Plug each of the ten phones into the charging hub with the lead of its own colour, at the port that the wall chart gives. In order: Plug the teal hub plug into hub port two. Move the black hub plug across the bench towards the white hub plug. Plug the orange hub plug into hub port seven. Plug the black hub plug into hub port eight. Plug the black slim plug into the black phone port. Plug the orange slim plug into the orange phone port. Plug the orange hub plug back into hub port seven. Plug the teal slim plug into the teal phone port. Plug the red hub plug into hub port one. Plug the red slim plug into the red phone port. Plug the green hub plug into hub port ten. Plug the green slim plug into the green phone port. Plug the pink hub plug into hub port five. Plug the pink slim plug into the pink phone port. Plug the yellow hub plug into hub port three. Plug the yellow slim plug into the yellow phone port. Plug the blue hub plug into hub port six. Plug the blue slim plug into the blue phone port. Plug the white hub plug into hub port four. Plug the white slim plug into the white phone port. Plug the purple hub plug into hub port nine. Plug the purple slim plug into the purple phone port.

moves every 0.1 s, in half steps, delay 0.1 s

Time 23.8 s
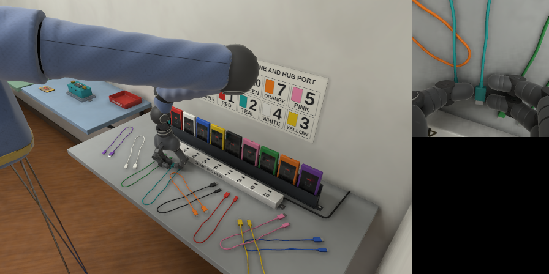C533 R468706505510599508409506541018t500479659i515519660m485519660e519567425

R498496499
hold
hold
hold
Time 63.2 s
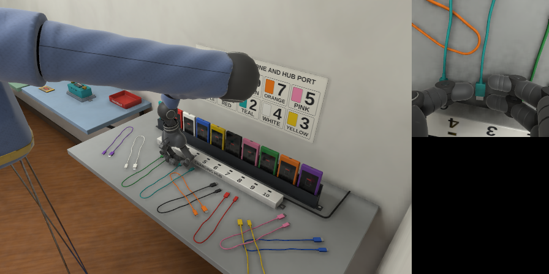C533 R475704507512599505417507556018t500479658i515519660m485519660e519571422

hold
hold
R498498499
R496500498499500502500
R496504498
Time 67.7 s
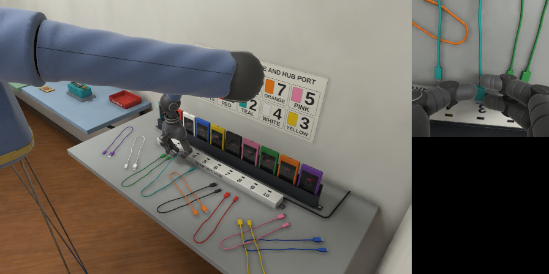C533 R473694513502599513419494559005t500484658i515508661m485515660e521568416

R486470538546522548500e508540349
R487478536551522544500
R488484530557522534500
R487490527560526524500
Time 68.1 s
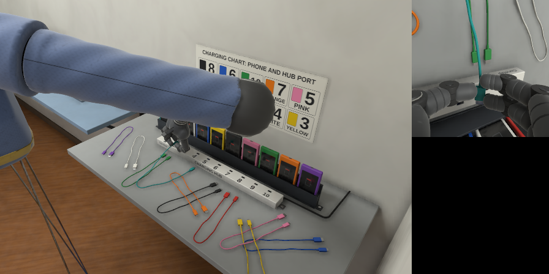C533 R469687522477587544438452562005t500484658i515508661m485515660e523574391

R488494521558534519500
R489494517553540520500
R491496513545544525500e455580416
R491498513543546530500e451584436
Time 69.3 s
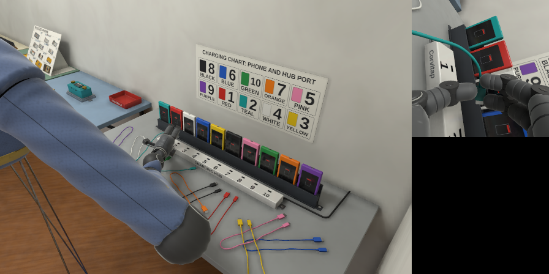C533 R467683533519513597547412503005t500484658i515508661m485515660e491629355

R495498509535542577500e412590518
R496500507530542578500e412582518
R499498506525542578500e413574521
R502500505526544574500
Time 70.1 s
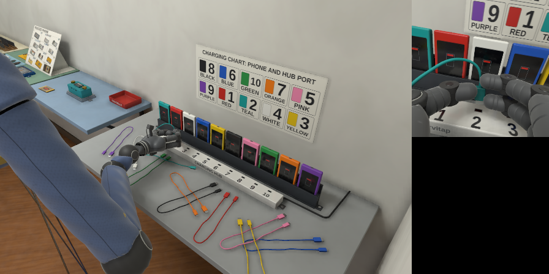C533 R470684535560514579580495440005t500484658i515508661m485515660e457660365

R509512509
R504506505
hold
hold
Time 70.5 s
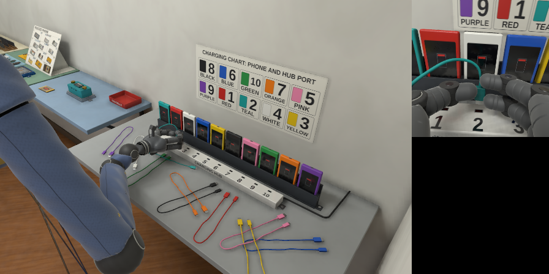C533 R472686536564515575576500435005t500484658i515508661m485515660e451664369

hold
hold
hold
R497498501
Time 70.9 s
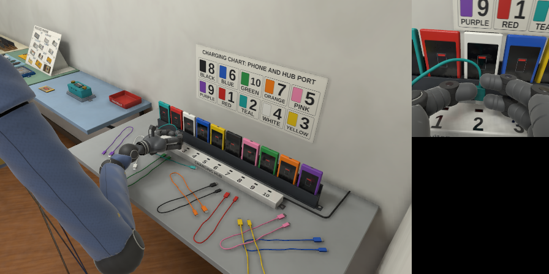C533 R472686536564515575576500435005t500484658i515508661m485515660e451664369

R497500501
R497504501497500501500
R499506502
R499508502497498501500
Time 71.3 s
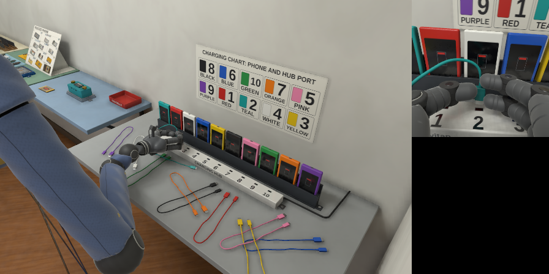C533 R472687537564516575576500435005t500484658i515508661m485515660e451664369

R497510501498498499500e512494500
R497510501
R497508501
R497506501
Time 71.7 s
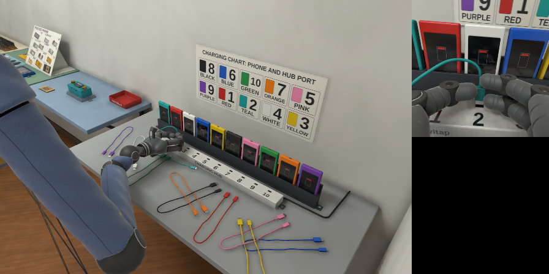C533 R472689537563516576577499436005t500484658i515508661m485515660e452664370

R498502499
R499502502
R501502503
R501502503
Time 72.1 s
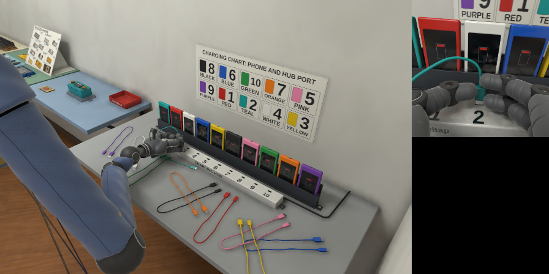C533 R472690537563516576577499436005t500484658i515508661m485515660e451664370

R499500502
R499500502
R499500502
R499502502
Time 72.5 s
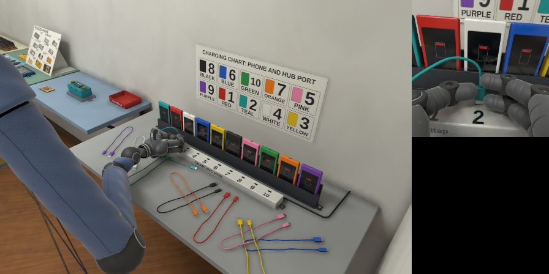C533 R473691537563516576577499436005t500484658i515508661m485515660e451664370

R497498501
R497496501
hold
hold
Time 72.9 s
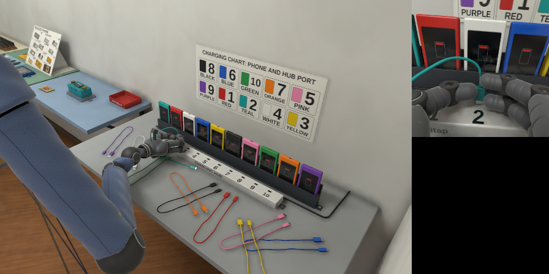C533 R473691538563516576577499436005t500484658i515508661m485515660e451664370

hold
hold
hold
hold
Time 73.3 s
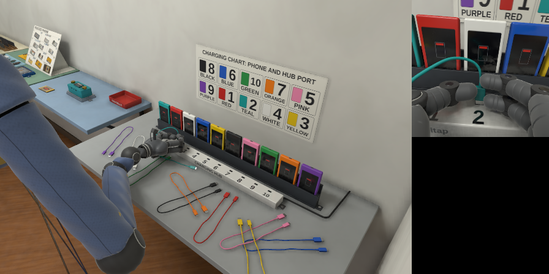C533 R473691538563516576577499436005t500484658i515508661m485515660e451664370

hold
hold
hold
hold
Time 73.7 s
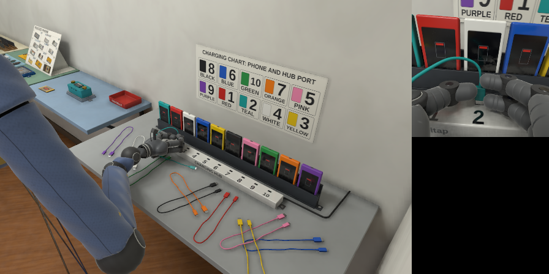C533 R473691538563516576577499436005t500484658i515508661m485515660e451664370

Rt500513493i500488493m500488495
R499504502t500519488i500482489m500483491
R497510501t500521486i500480487m500481489
R497518501t500522485i500480486m500480489
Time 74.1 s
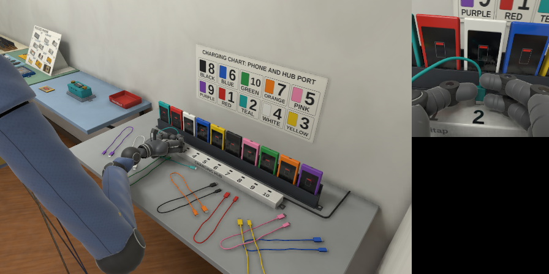C533 R473692538563516576577499436005t500485658i515508662m485516661e451664370

R497522501
R497520501494500499500
R499514502489500499500
R498516504487500499500
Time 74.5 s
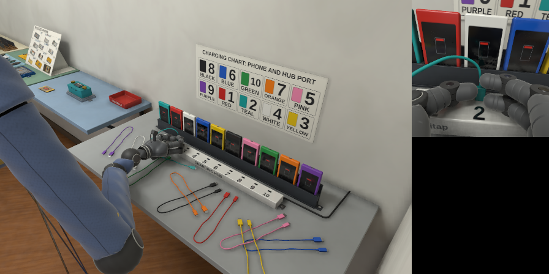C533 R473693538563517575577498436004t500485658i515508662m485516661e450664370

R497518505485500498500
R496518503
R496518500
R496518498
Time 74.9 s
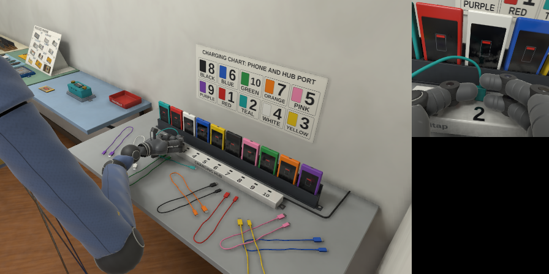C533 R473693538564521574577494436004t500485658i515508662m485516661e451664371

hold
hold
R496508498t500520487i500481487m500481489
R496500498t500511492i500492492m500489493
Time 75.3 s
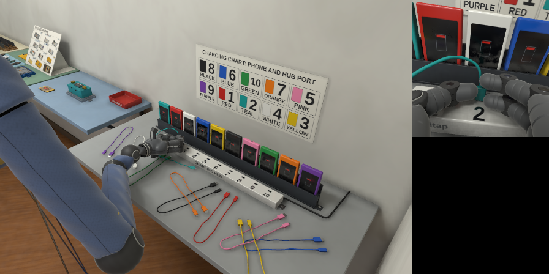C533 R473693538564521574577493436004t500485658i515508662m485515661e451664371

R496498500t500500499i500506497m500500498
Rt500494500i500511498m500504499
R496498498498500499500t500493501i500512499m500504499
Rm500504500
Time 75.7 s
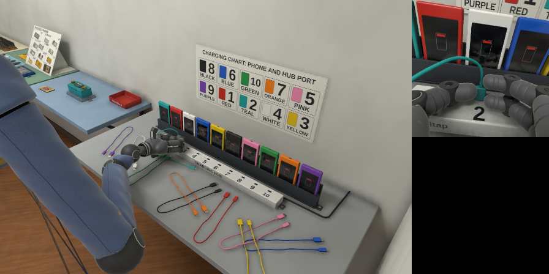C533 R473693538564522574577493436011t500482658i515515659m485517660e451664371

Rt500498500i500503500m500502500
hold
Ri500499500
hold
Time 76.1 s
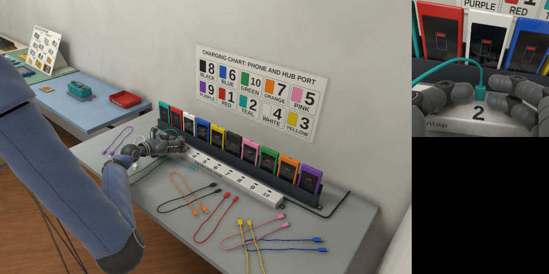C533 R472693538564523574577492436019t500479658i515520660m485520660e451664371

hold
hold
hold
hold
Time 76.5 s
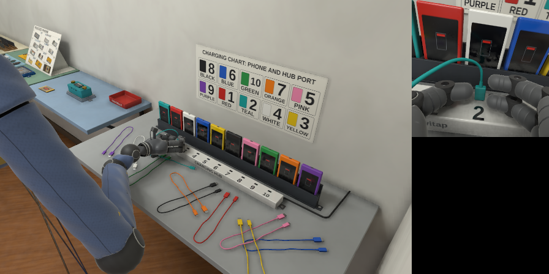C533 R472693538564523574577492436018t500479658i515520660m485520660e451664371

hold
hold
hold
hold
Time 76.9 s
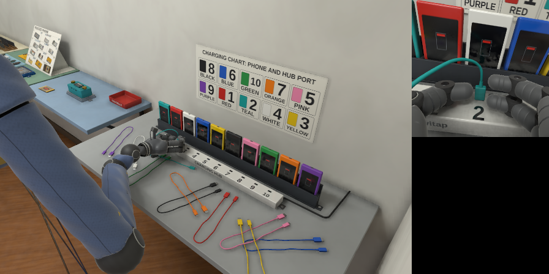C533 R472693538564523574577492436018t500479658i515520660m485520660e451664371

hold
hold
hold
hold
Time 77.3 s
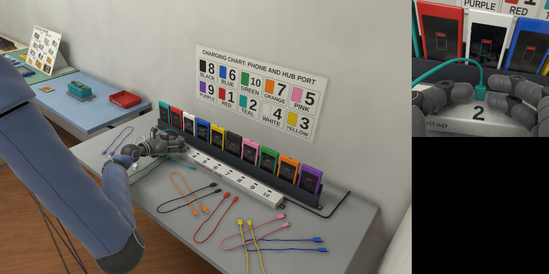C533 R472693538564523574577492436018t500479658i515520660m485520660e451664371

hold
hold
hold
hold
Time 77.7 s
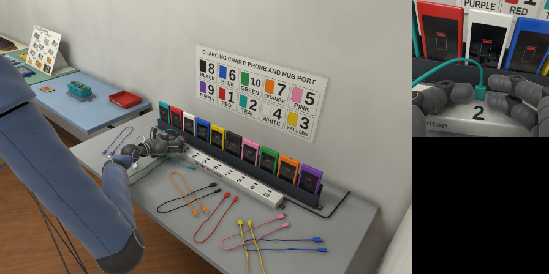C533 R472693538564523574577492436018t500479658i515520660m485520660e451664371

hold
hold
hold
hold
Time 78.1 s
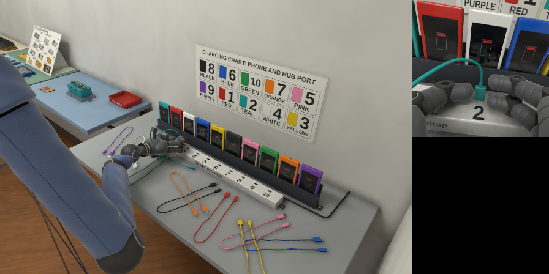C533 R472693538564523574577492436018t500479658i515520660m485520660e451664371

hold
hold
R486492488
R477484471e503494474
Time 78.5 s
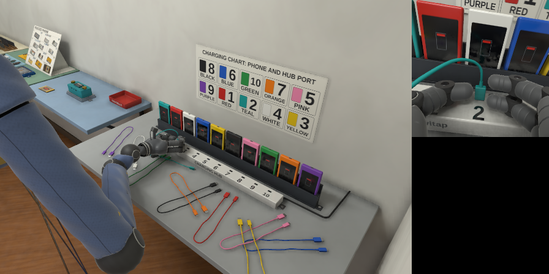C533 R472693538564523574577492436018t500479658i515520660m485520660e451664371

R469470444497494496500e519480442
R475460425494486490500e537464413
R496466429482474483500e542452391
R518476446472464476500e559434393
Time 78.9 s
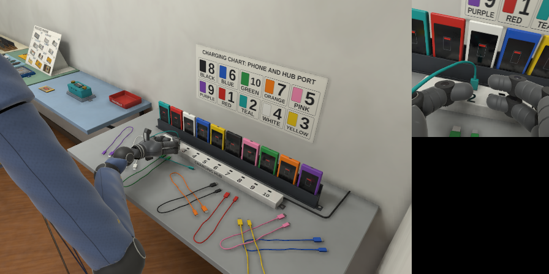C533 R467687525559523577580487442018t500479658i515520660m485520660e453661360

R529480459463458468500
R534486464454454459500
R538486468449450451500
R539488467447446448500
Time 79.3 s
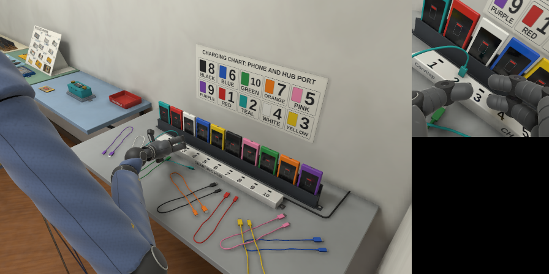C533 R473684517542534584585453476018t500479658i515519660m485520660e469645342

R540488465447442448500e617356466
R541488463447440448500e607358477
R543490464448438449500e589368488
R543492464447436450500e576380499
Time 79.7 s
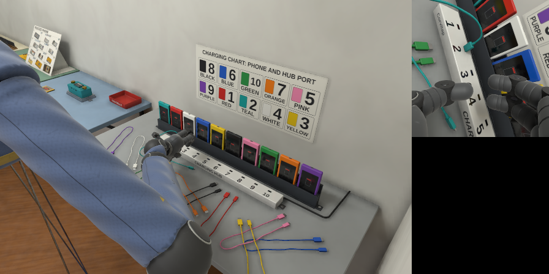C533 R481683510525552582560425529018t500479658i515519660m485520660e491619336

R545490463448436453500e567394512
R546492462450438459500e560408524
R545494461449438465500
R547492460447440468500
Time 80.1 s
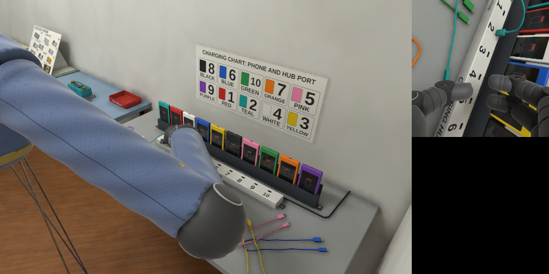C533 R489683502512572569512430571018t500479658i515519660m485520660e504598337

R548494458445442472500
R551496457441442474500
R553498454439446478500
R555500450437454481500e541460616
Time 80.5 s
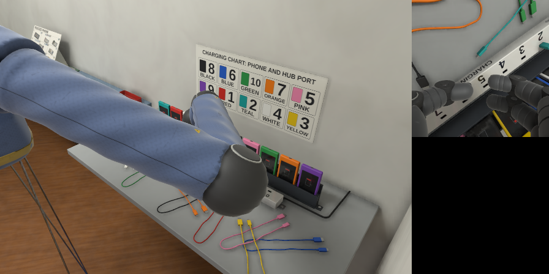C533 R499683492505591542467462586018t500479658i515519660m485520660e514587349

R554504448438464484500e535462622
R551508448449480485500e529456605
R542514452461496488500e524450580
R529514464476504489500e517458548
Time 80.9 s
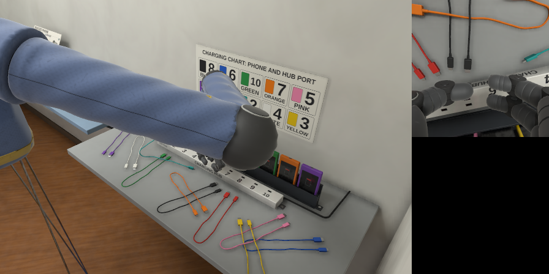C533 R510686480510599508446498584018t500479658i515519660m485520660e521579369

R515512481e508478527
R506506494e503492511
R500500500498502499500
hold
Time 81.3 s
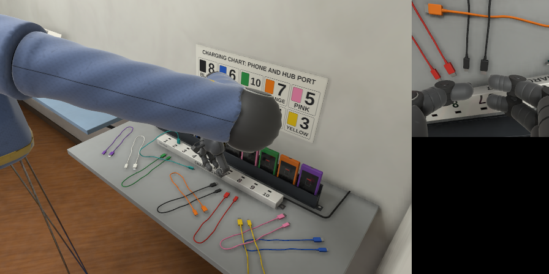C533 R514689477513599501448506585018t500479658i515519660m485520660e523573375

hold
R491508500e500500500
R486520497500502500500e502494505
R481534494e501498507
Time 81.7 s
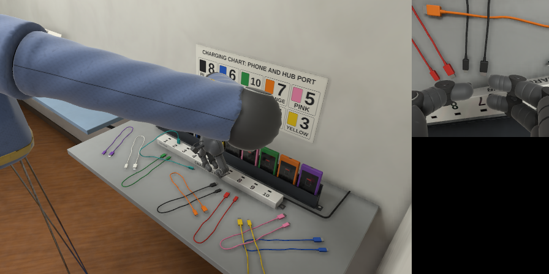C533 R513690477513599500448506585018t500479658i515519660m485520660e523573376

R478546490500502500500e497510505
R482550492500502500500
R487544495
R493530496
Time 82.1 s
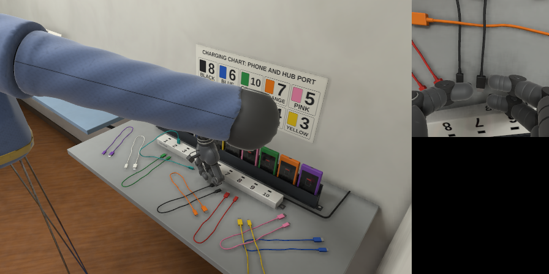C533 R510700475513599500450507586018t500479658i515519660m485520660e523574378

R496516498
R496506500
R496500500
hold
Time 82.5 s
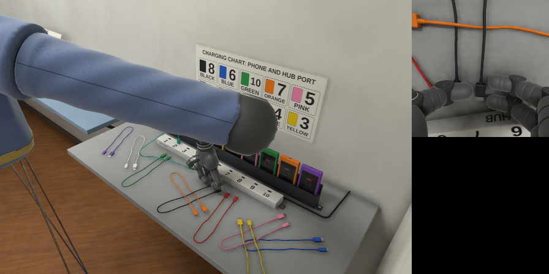C533 R509704475513599500450507586018t500479658i515519660m485520660e522577378

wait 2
R496500500
R495504497499498502500
R495506497
R496504500
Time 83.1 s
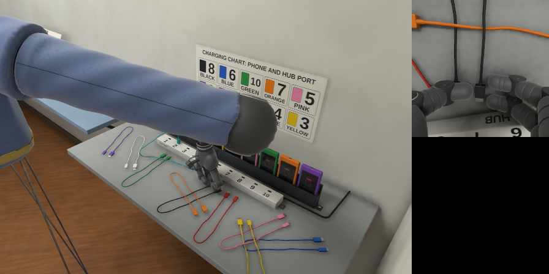C533 R509705474512599500449506586018t500479658i515519660m485520660e522577378

R497504501
R497504501
R497506501
R498496499
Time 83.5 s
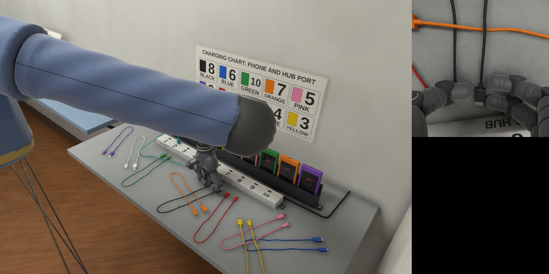C533 R509706474512599500449506586018t500479658i515519659m485520660e522578378

hold
Ri500501501
hold
hold
